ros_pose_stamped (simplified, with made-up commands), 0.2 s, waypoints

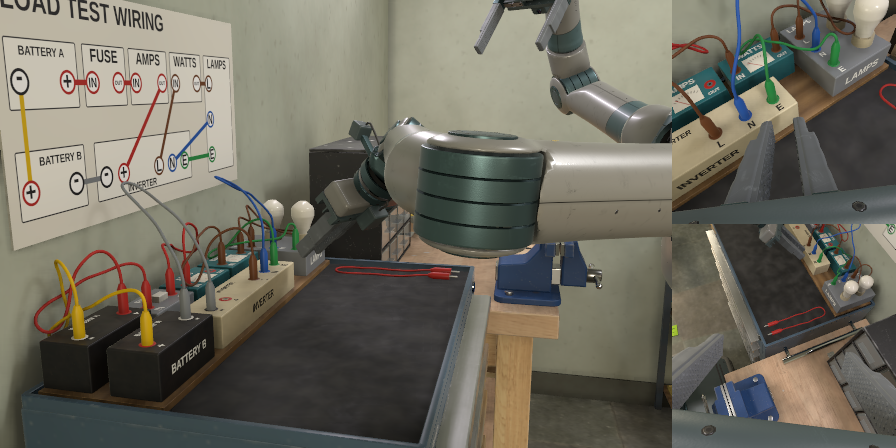R 391 -315 428, 33 55 -77, 86 -51 0, 128. L 679 105 97, 67 -37 -64, -48 -88 1, 21. Base. Camera 362 1097 344, 26 -94 -20, -96 -27 -1
right_pose: {position: {x: 0.3910, y: -0.3145, z: 0.4280}, orientation: {x: -0.816, y: -0.465, z: -0.297, w: 0.170}}
right_gripper: {position: 0.1280}
left_pose: {position: {x: 0.6795, y: 0.1048, z: 0.0973}, orientation: {x: 0.877, y: -0.223, z: 0.411, w: 0.108}}
left_gripper: {position: 0.0213}
base: {forward: 0.0000, left: 0.0000, turn_left: 0.000}

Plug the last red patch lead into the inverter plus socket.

right_pose: {position: {x: 0.3911, y: -0.3150, z: 0.4278}, orientation: {x: -0.816, y: -0.465, z: -0.297, w: 0.170}}
left_pose: {position: {x: 0.6452, y: 0.0689, z: 0.0927}, orientation: {x: 0.939, y: -0.192, z: 0.280, w: 0.057}}
